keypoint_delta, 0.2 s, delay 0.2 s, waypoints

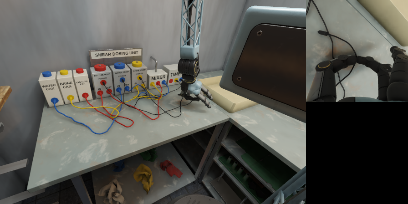R 289 483 760, 36 88 30, 87 -19 -46, 0, tips 0 -12 158, 30 102 173, 0 7 161, -30 102 173. Camera 1332, 4 56 83, 100 -7 0

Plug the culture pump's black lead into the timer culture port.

R543490489494498509496498512t500505497i500494503m500491495r500494503
